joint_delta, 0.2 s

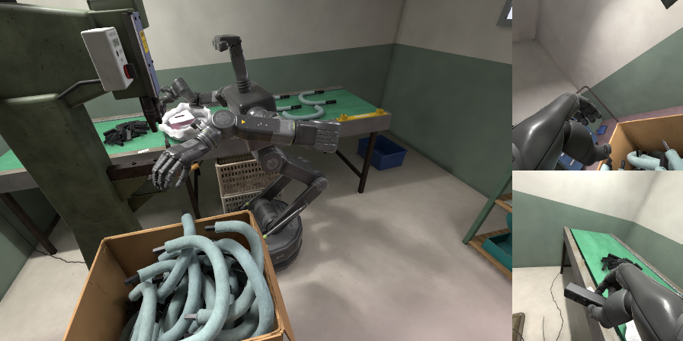R joints 68 57 -34 136 40 -115 95, 471 -298 1003, 41 11 -91, 66 -72 21, 6, tips 16 32 124, 15 62 125, 6 45 63, -10 43 56, -22 42 51. L joints 64 110 -36 123 54 -53 61, 446 519 1105, 52 24 -82, -74 -35 -57, 47, tips 15 -16 124, 21 -78 125, 4 -78 125, -12 -78 122, -27 -81 109. Torso joints 197. Base. Camera 390 1102 1494, -26 -78 -57, -93 36 -7

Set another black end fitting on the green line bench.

R501501502504502497502494t503521492i504480492m500500500r500500500l500500500 L504506496502502505501499t500500500i500500500m500500500r500500500l500500500 B484505487
